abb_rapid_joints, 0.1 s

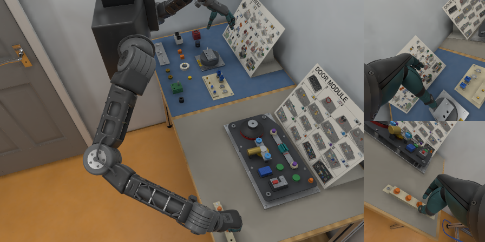R joints -47 46 45 89 90 -54 -53, 281 -661 46, 0 0 -100, 98 17 0, 12, tips 15 27 124, 15 66 125, 6 43 74, -10 40 66. L joints 6 42 -2 142 41 -96 25, 417 252 254, 0 -1 -100, -98 20 0, 96, tips 15 12 123, 21 -106 124, 4 -106 125, -13 -107 122. Torso joints 466. Base. Camera 161 -1026 1097, 0 64 -77, 99 -10 -8
T_ROB_R: MoveAbsJ [-47.1,45.5,45.3,89.4,90.3,-54.0,-52.8], vmax, fine, tool0;
T_ROB_R: g_MoveTo 12.3;
T_ROB_R: Set_thumb [15.2,27.5,124.4];
T_ROB_R: Set_index [14.9,66.2,125.3];
T_ROB_R: Set_middle [6.2,43.4,74.1];
T_ROB_R: Set_ring [-9.8,40.1,65.8];
T_ROB_L: MoveAbsJ [5.6,42.3,-1.7,141.6,40.7,-95.6,25.1], vmax, fine, tool0;
T_ROB_L: g_MoveTo 96.0;
T_ROB_L: Set_thumb [15.0,12.1,123.1];
T_ROB_L: Set_index [21.0,-105.7,124.2];
T_ROB_L: Set_middle [4.0,-106.3,125.3];
T_ROB_L: Set_ring [-12.5,-106.8,121.6];
Set_torso [465.8];
Set_base [0.0,0.0,0.0];

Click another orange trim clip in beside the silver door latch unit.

T_ROB_R: MoveAbsJ [-47.0,45.4,45.1,89.3,90.3,-53.8,-53.0], vmax, fine, tool0;
T_ROB_R: g_MoveTo 11.9;
T_ROB_R: Set_thumb [15.2,27.6,124.4];
T_ROB_R: Set_index [14.8,66.1,125.6];
T_ROB_R: Set_middle [6.6,44.0,74.6];
T_ROB_R: Set_ring [-9.8,40.3,65.5];
Set_base [-0.1,0.0,0.0];
